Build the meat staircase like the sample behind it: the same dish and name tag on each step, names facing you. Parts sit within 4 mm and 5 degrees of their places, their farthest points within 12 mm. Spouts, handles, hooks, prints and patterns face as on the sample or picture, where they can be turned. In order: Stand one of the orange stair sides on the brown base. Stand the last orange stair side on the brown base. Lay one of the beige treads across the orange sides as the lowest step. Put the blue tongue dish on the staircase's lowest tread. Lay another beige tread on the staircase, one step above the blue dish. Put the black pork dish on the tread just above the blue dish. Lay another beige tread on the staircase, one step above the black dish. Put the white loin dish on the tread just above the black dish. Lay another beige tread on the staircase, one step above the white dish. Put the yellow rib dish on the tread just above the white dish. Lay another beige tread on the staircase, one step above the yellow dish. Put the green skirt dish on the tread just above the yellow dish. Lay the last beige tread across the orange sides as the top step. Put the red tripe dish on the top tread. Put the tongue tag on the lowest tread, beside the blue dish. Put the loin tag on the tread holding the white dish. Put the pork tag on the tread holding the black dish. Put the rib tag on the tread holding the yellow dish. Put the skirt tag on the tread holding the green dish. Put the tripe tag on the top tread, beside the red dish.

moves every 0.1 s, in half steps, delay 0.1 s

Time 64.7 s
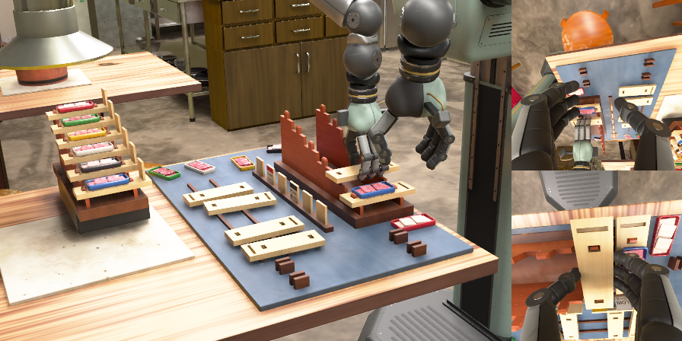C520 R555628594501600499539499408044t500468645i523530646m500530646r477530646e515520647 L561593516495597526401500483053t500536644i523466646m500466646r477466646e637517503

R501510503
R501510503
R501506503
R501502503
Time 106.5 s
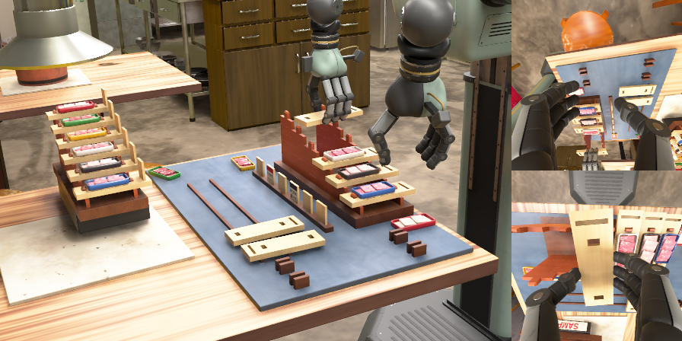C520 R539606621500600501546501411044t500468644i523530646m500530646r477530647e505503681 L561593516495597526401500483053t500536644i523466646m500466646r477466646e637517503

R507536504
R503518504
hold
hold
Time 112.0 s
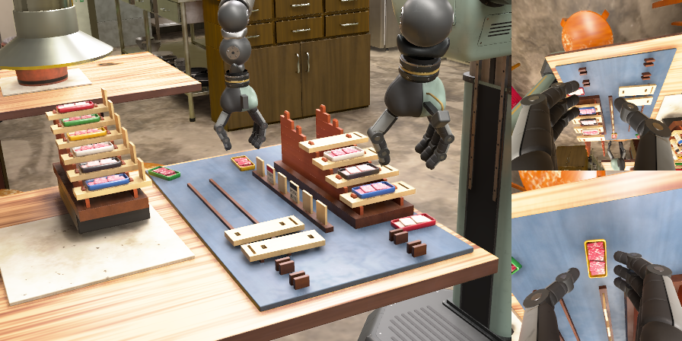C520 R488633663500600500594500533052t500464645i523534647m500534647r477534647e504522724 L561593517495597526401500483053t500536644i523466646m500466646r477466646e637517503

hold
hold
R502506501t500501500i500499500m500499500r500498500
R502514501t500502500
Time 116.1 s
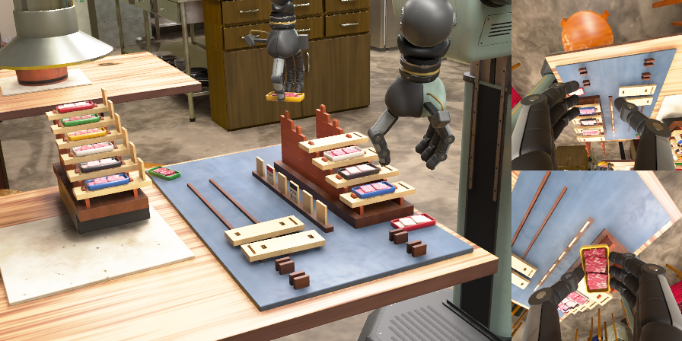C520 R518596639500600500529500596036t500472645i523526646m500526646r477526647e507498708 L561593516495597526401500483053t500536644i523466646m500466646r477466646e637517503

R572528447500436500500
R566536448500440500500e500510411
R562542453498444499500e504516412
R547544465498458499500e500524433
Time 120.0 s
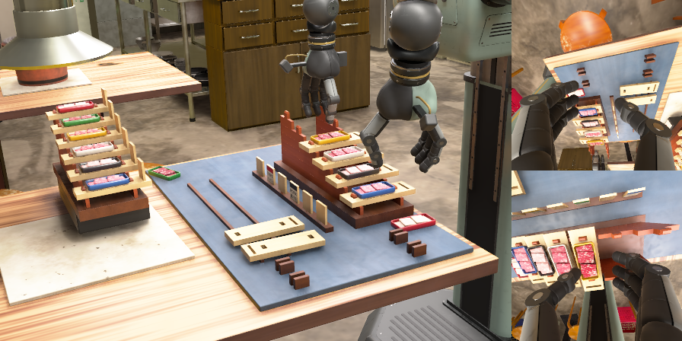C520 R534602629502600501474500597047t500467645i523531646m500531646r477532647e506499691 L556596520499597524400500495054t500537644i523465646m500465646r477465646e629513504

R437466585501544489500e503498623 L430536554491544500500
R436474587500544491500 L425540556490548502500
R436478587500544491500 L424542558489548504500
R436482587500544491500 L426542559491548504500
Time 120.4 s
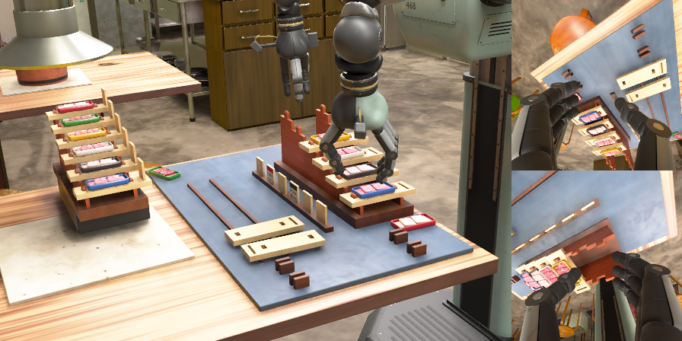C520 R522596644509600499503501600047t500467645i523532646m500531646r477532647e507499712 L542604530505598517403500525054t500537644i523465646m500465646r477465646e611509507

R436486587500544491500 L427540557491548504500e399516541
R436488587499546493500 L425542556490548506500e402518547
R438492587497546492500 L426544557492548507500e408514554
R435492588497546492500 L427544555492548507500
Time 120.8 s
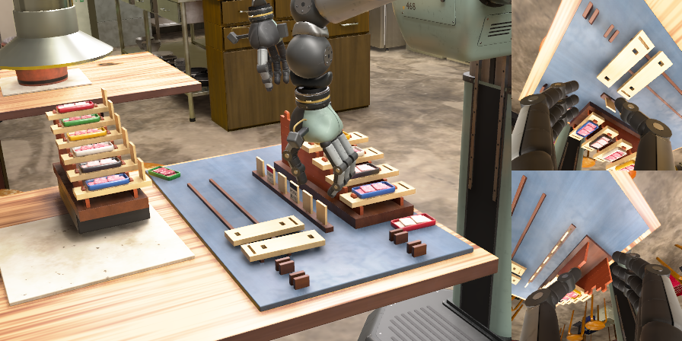C520 R507594663514599494536501593047t500467645i523532646m500531646r477532647e513504735 L525613542507599508418501558054t500537644i523465646m500465646r477465646e589511516

R435494588496546494500e537526568 L427546555494548508500
R439496586496544494500 L429546552494546508500
R442498580496542494500 L435548548496542509500
R443498577496540496500 L440548544496540507500
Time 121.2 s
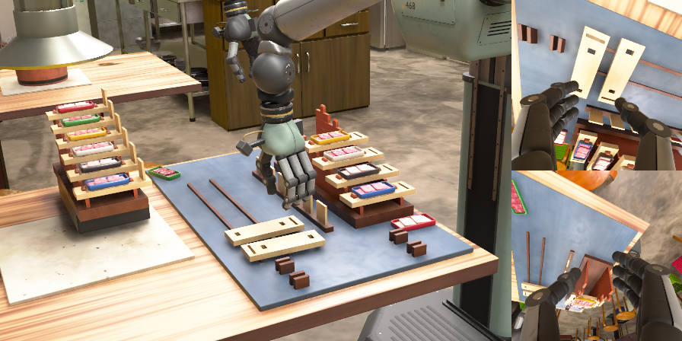C520 R493593682517597485565501576047t500467645i523532646m500531646r477532647e522511752 L509624553504600502444501583054t500537644i523465646m500465646r477465646e571515530

R457498559496532498500 L458542530497528505500
R470498541498524499500 L475536519497518505500
R487498521500512500500 L490520506
hold
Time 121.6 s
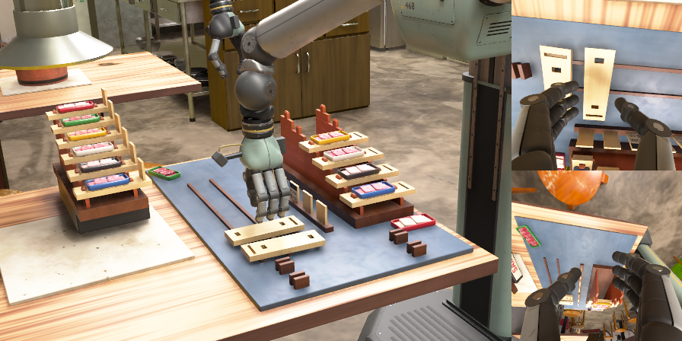C520 R484593693515596478580501560047t500467645i523532646m500531646r477532647e527516759 L500633559501600499460501592054t500537644i523465646m500465646r477465646e562521540

L504498497
hold
R503498499500500500500
hold
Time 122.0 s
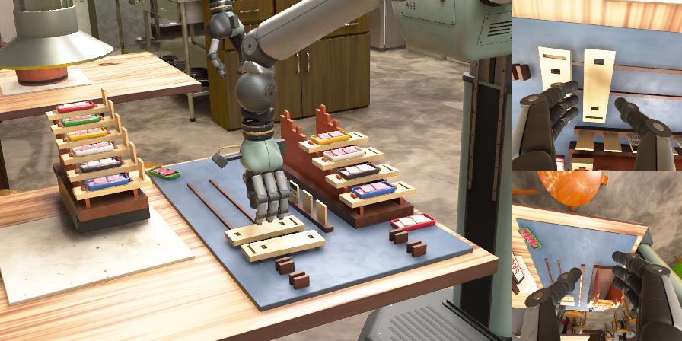C520 R484593693515597479580501560047t500467645i523532646m500531646r477532647e527516759 L500633559500600499460501592054t500537644i523465646m500465646r477465646e562522540

R503498499 L503502499
L503508499
L503518499
L501526498e496532500
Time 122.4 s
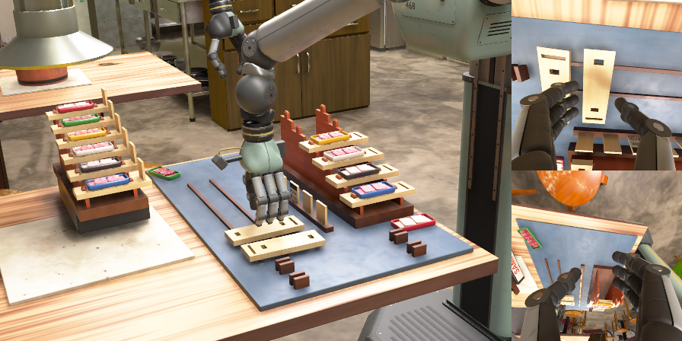C520 R484593694515597478580501560047t500467645i523532646m500531646r477532647e527516759 L500634559500600499460501592054t500537644i523465646m500465646r477465646e561522540

L501530498503502499500e496540498
L503528499
L503522499500500500500
L503514499
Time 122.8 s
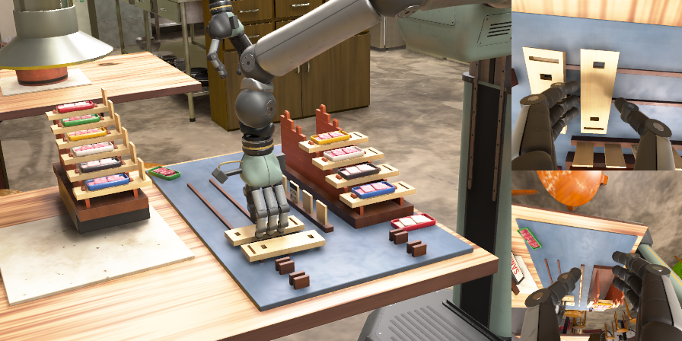C520 R484593693515597479580501560047t500467645i523532646m500531646r477532647e527517759 L500641559501600500461500592054t500537644i523465646m500465646r477465646e561528540

L503508499
hold
L503500499
hold
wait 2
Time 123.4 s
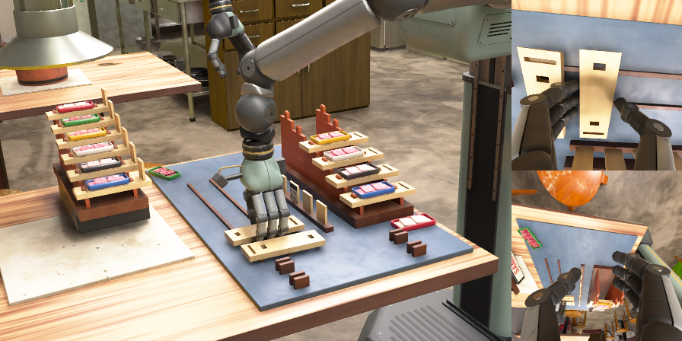C520 R484593694515597478580501560047t500467645i523532646m500531646r477532647e527516759 L500643559500600500461500592054t500537644i523465646m500465646r477465646e560530540

hold
hold
L504498497
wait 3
Lt500497500i500503500m500503500r500502500
Lt500496500i500505500m500505500r500504500
hold
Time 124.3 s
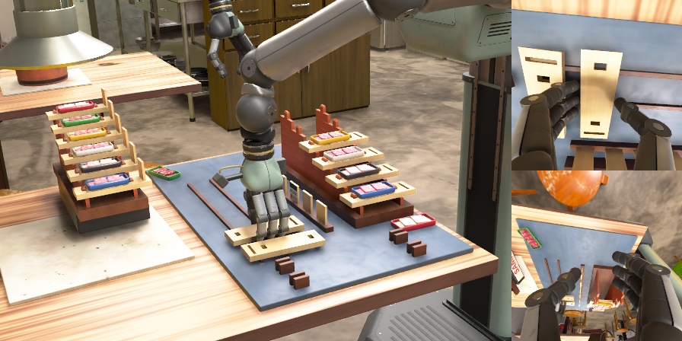C520 R484593694515597478580501560047t500467645i523532646m500531646r477532647e527516759 L500642559500600500461500592052t500536644i523466646m500466646r477465646e561530540

Lt500496500i500505500m500505500r500504500
Lt500501500i500505500m500500501r500504500
Li500499500m500499500r500504500
Lt500497500i500501500m500502500r500500501
Lt500487498i500504499m500506499r500503500
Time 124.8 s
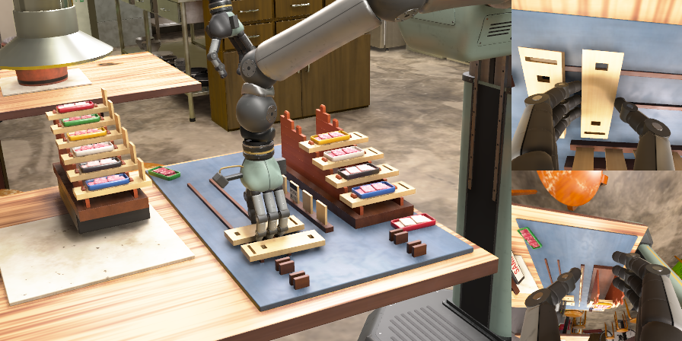C520 R484593694515597478580501560047t500467645i523532646m500531646r477532647e527516759 L500642559500600500461500592050t500536645i523469647m500468647r477470646e561530540

Lt500479495i500510498m500510498r500507498
Lt500478494i500512497m500512497r500511497
L504490500t500478494i500513497m500513497r500512497
L504472502t500479494
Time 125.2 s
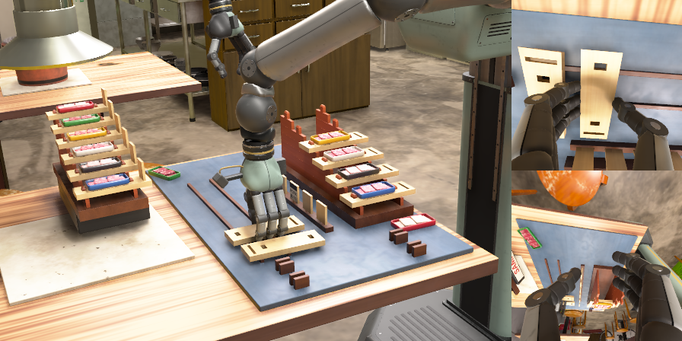C520 R484593694515597478580501560047t500467645i523532646m500531646r477532647e527516759 L500642559501600500461500592045t500532644i523470646m500470647r477470646e561530540

L505448507
L512426521
L522414540
L531416558
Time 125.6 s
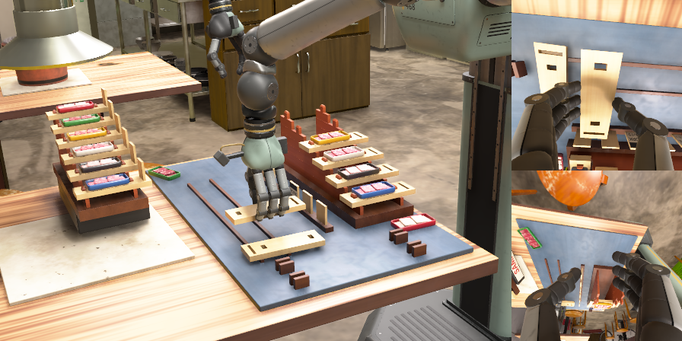C520 R484593693515597479580501560047t500467645i523532646m500531646r477532647e527516759 L502630562500600500460500592045t500532644i523470646m500470647r477470646e562523539

L537426573
L540436581
L542444586
L544450594
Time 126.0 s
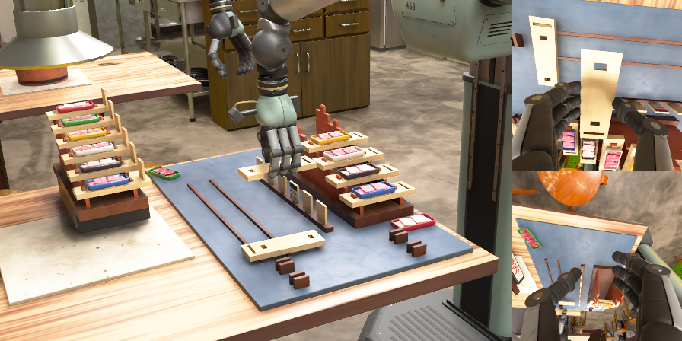C520 R484593694515596478580501560047t500467645i523532646m500531646r477532647e527516759 L509615579500600500460500592045t500532644i523470646m500470647r477470646e564514539

L546458595
L548464596
L547470598e479480546
L547474598e479464559
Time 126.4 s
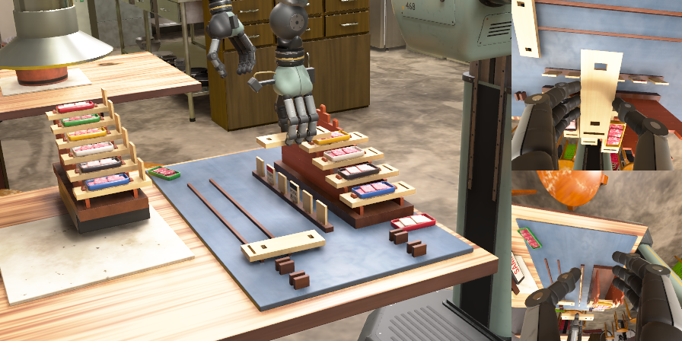C520 R484593694515597478580501560047t500467645i523532646m500531646r477532647e527516759 L519606599500600500460500592045t500532644i523470646m500470647r477470646e562509544

L548478600e478466565
L550484601e476482566
L549492599
L545502592
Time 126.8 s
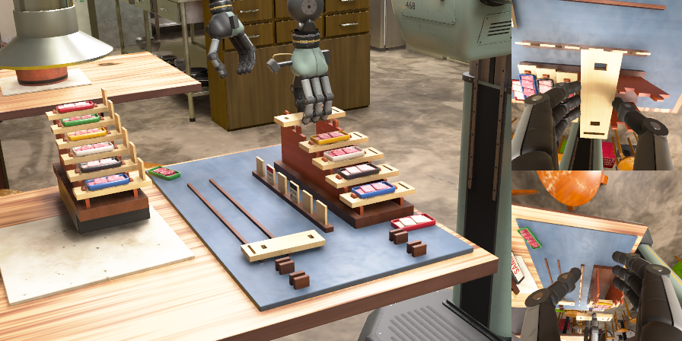C520 R484593694515596478580501560047t500467645i523532646m500531646r477532647e527516759 L529603621500600499460501592044t500532644i523470646m500470647r477470646e557502558

L539512578
L526522547
L513524522
hold
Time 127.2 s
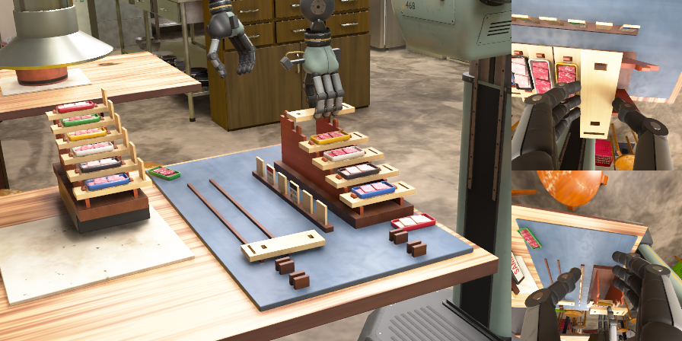C520 R484593694515596478580501560047t500467645i523532646m500531646r477532647e527516759 L535606635500600499461501592044t500532644i523470646m500470647r477470646e552505570

L503502499
hold
hold
L503500499
L501502498
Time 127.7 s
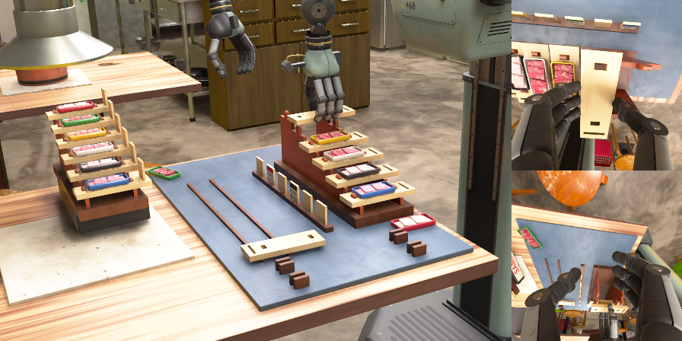C520 R484593694515597478580501560047t500467645i523532646m500531646r477532647e527516759 L535607636500600500460500592044t500532644i523470646m500470647r477470646e552506570

L499504497
L499506497
L501508498
L503508499
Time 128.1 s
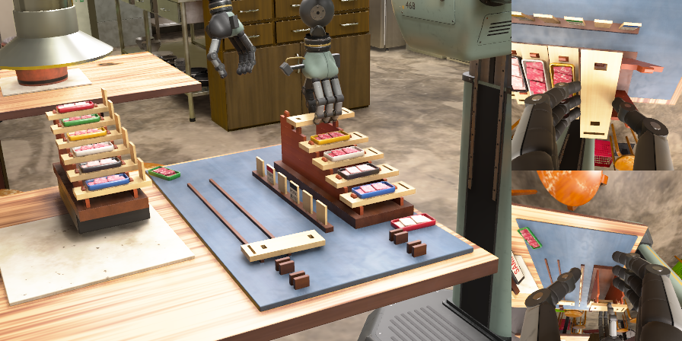C520 R484593694515597478580501560047t500467645i523532646m500531646r477532647e527516759 L535609635501600500460500592044t500532644i523470646m500470647r477470646e551507570

L503508499
L503508499
L503508499
L503508499
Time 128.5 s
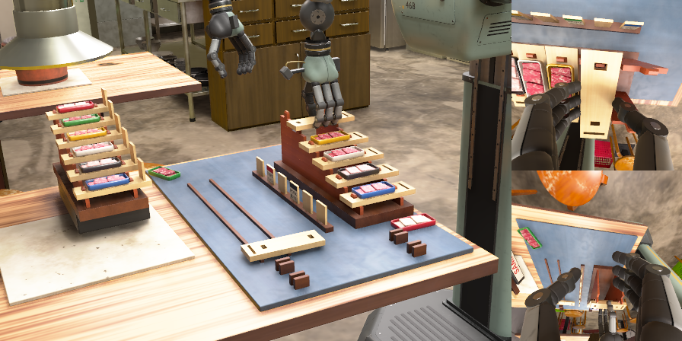C520 R484593694515597478580501560047t500467645i523532646m500531646r477532647e527516759 L535611635500600500460500592044t500532644i523470646m500470647r477470646e551508571

L503508499
L503510499
L503510499
L503508499
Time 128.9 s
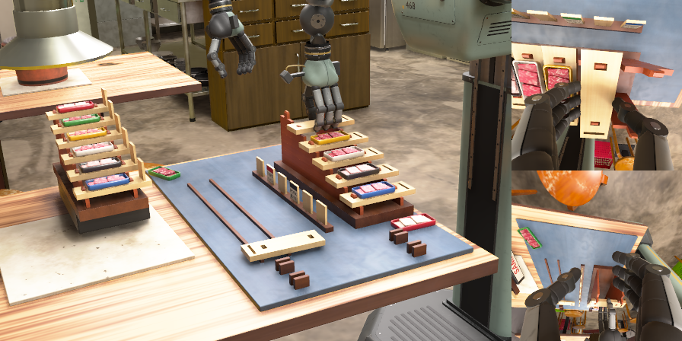C520 R484593694515597478580501560047t500467645i523532646m500531646r477532647e527516759 L535613635501600500460500592044t500532644i523470646m500470647r477470646e551510571

L503506499
hold
hold
L503498499
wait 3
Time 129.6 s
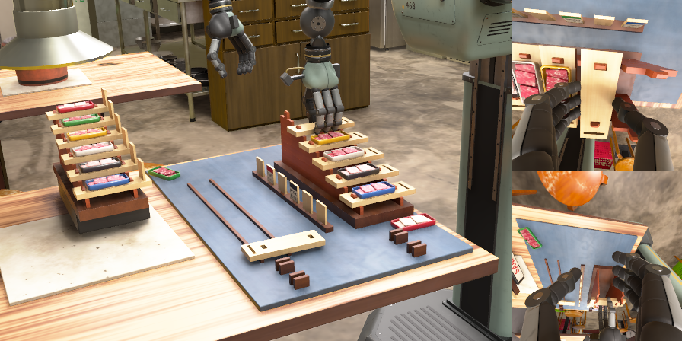C520 R484593694515597478580501560047t500467645i523532646m500531646r477532647e527516759 L535614635500600500460500592048t500534645i523469647m500469647r477469646e550511571

Lt500486497i500508499m500508499r500508499
Lt500497500i500502500m500502500r500502500
Lt500501500i500499500m500499500r500499500
hold
Lt500501500i500499500m500499500r500499500
Li500499500m500499500r500499500
Lt500502500i500498500m500498500r500498500
hold
L503494499
L503478495i500499500m500499500
L506462483500494500500i500499500m500499500r500499500
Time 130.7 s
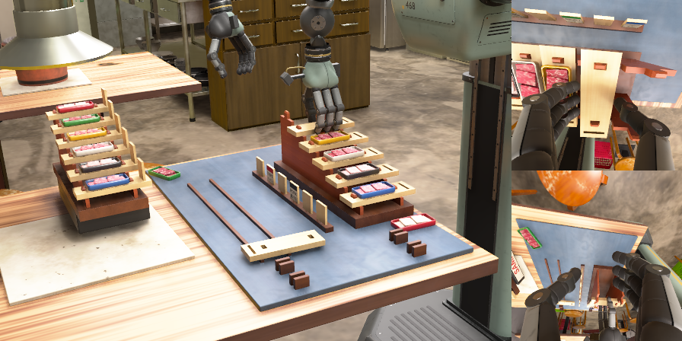C520 R484593694515596478580501560047t500467645i523532646m500531646r477532647e527516759 L535612635501600500460500592052t500536645i523467647m500466647r477466646e551509571

L514458451501484498500
L520460420502474496500
L522468399503470495500
L524476394505468494500
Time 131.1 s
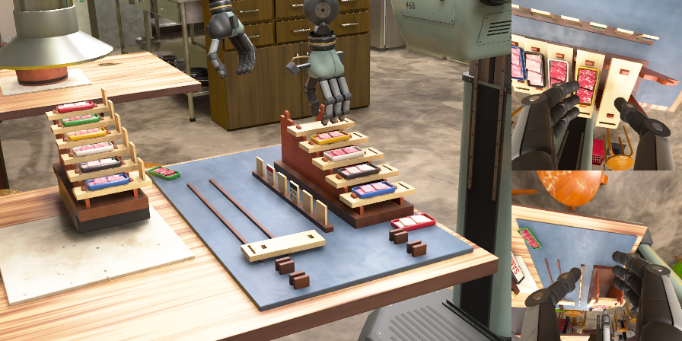C520 R484593694515596478580501560047t500467645i523532646m500531646r477532647e527516759 L538605623502600501448500585052t500536645i523466646m500466647r477466646e555506560

L525480392505466494500
R499500497 L525482392503466495500e569494403
R488508487502498501500 L526482390503464495500e582476413
R475518474505496503500 L526484390504464496500e590476420
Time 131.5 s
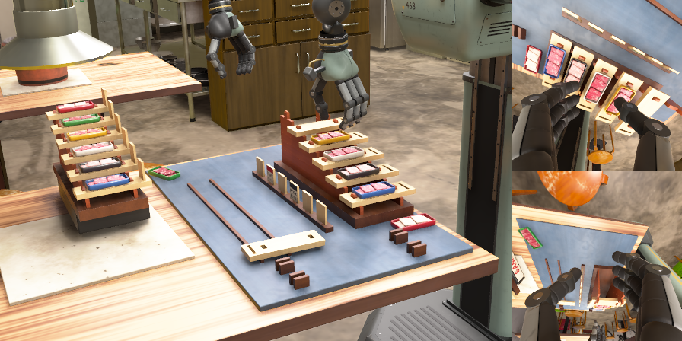C520 R483593693515597479580501560047t500467645i523532646m500531646r477532647e527516759 L543601600505600505428500570052t500536645i523466646m500466647r477466646e568505537

R460530460506496505500 L524486389504466496500e591494421
R449538445508494506500 L525488387504466496500e593508426
R441546439508492506500 L524488389506466496500e598512435
R436548436507492508500 L524486389506466496500
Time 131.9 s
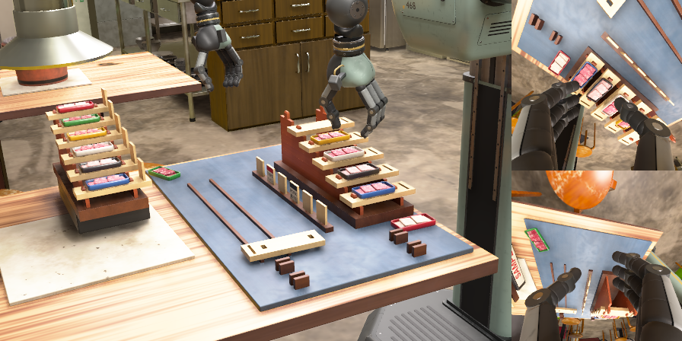C520 R473601683513598484577500563047t500467645i523532646m500531646r477532647e518513748 L548598576506599511413500548052t500536645i523466646m500466647r477466646e589503519

R436550436509492509500 L525488392506466496500
R436552436509492509500 L526488390505464498500
R438552437509492509500 L526490390505464498500
R438552437508494511500 L526490390505464498500e581522478
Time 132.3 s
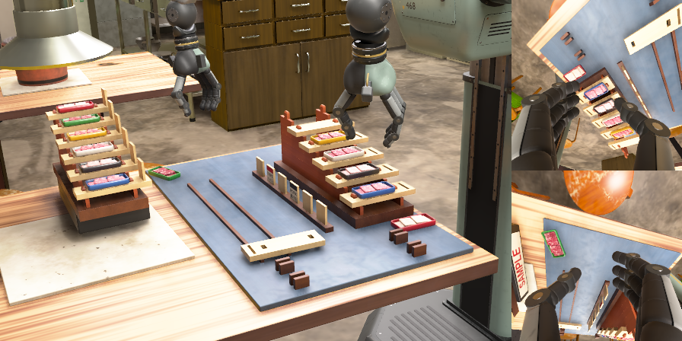C520 R459612670509599491573500568047t500467645i523532646m500531646r477532647e506514727 L553596553504598518403499524052t500536645i523466646m500466647r477466646e611508508

R438556437506494510500 L525490392505466498500e572516485
R438558442506492510500 L524490394504466500500
R444556447507492508500 L524492398504468500500
R454552457505494507500e498558398 L523492411504470500500
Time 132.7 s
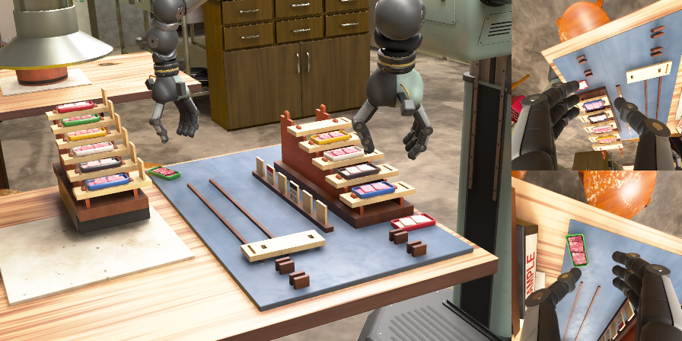C520 R445625656503600497569500572047t500467645i523532646m500531646r477532647e500522703 L558594530499597523400500498052t500536645i523466646m500466647r477466646e629513504

R470544471504498506500e501554427 L518494433504478500500
R484532487 L512494459502486501500
R495516497501500503500 L505496482
L501496498498498499500
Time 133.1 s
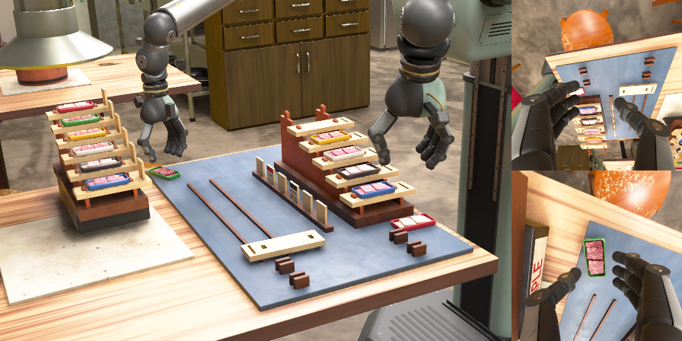C520 R439633650500600500568500573047t500467645i523532646m500531646r477532647e499532687 L561593516495596526401499483052t500536645i523466646m500466647r477466646e637516503

hold
L501498503
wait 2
L500498504
hold
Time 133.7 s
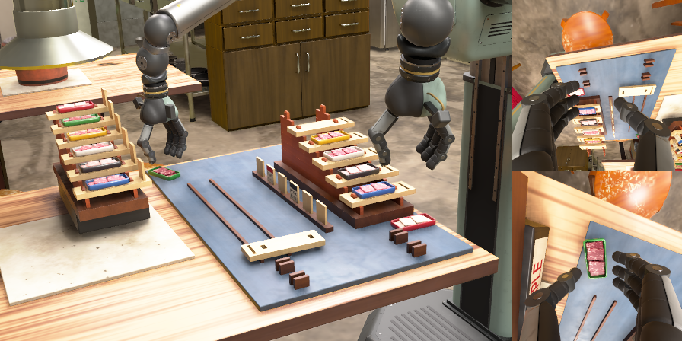C520 R439634650500600500568500574047t500467645i523532646m500531646r477532647e500532686 L561593516496597526401500483052t500536645i523466646m500466647r477466646e637516503

hold
hold
R503506504500498500500
R501516503
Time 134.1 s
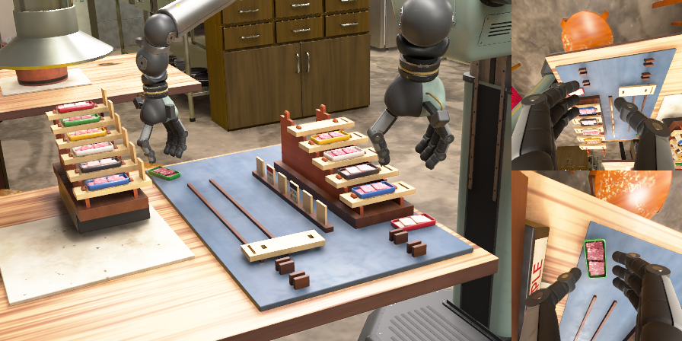C520 R439634650500600500568500574047t500467645i523532646m500531646r477532647e500532687 L561593516496597526401500483052t500536645i523466646m500466647r477466646e637516503

R502526501498496499500
R502530501e507536486
R504530502499498502500e502536487
R503526504
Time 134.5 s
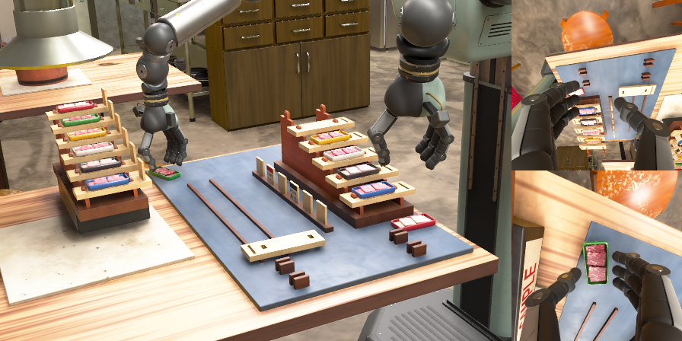C520 R439640650500600499566501575047t500467645i523532646m500531646r477532647e500537685 L561593516496597526401500483052t500536645i523466646m500466647r477466646e637516503

R503518504
R505516503
R502506501500500500500
hold
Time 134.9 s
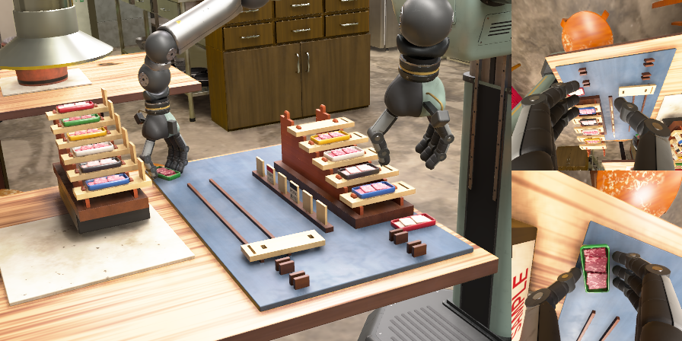C520 R439644650499600499566501575047t500467645i523532646m500531646r477532647e500540684 L561593516496597526401500483052t500536645i523466646m500466647r477466646e637516503

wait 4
Rt500503500i500497500m500497500r500496500
R503498504t500505500i500495500m500495500r500495500
hold
Rt500505500i500495500m500495500r500495500
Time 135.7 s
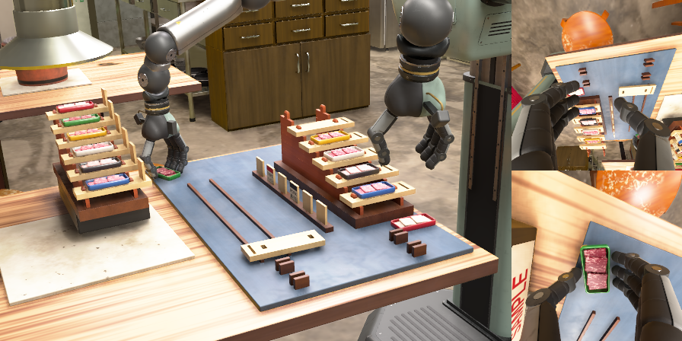C520 R439644650500600499566501575043t500469645i523530646m500530646r477530647e501541683 L561593516496597526401500483052t500536645i523466646m500466647r477466646e637516503

Rt500502500i500495500m500495500r500495500
Rt500499500i500501500m500501500r500495500
Ri500501500m500501500r500495500
Rt500506499i500498500m500498500r500499500
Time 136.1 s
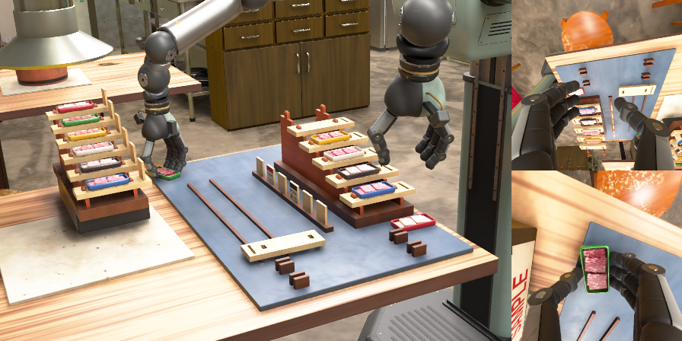C520 R439644650500600499566501575038t500470645i523526647m500526647r477526647e500541683 L561593516496597526401500483052t500536645i523466646m500466647r477466646e637516503

Rt500512497i500494499m500494499r500497499
Rt500516496i500492498m500492498r500495498
R505490503t500514496r500494498
R508470502500502500500r500493498
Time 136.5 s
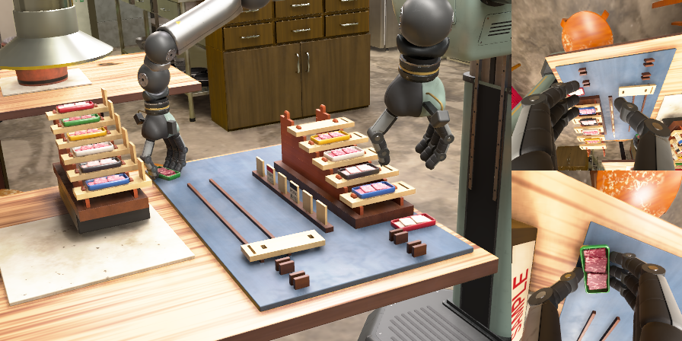C520 R438644650500600499566501575036t500472645i523526647m500526647r477526647e500541683 L561593516496597526401500483052t500536645i523466646m500466647r477466646e637516503

R520450501500512500500
R542434497500526500500
R564428494500538500500
R576426491500546500500
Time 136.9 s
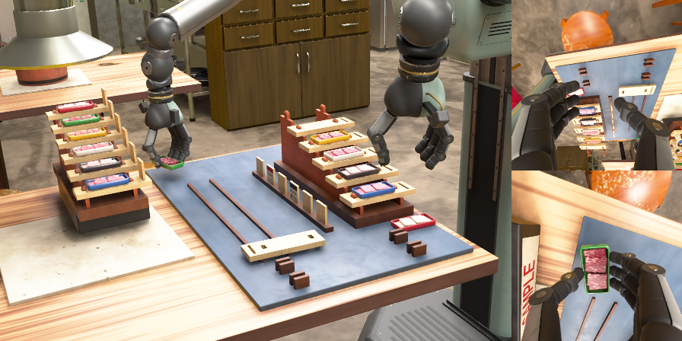C520 R443635649500600500573501569036t500472645i523526646m500526646r477525647e499533692 L560593516496597526401500483052t500536645i523466646m500466647r477466646e637516503

R581432491500548500500e503462555
R584438489500550500500e507446539
R588442486501554498500e509442527
R591444488499556497500e510448521
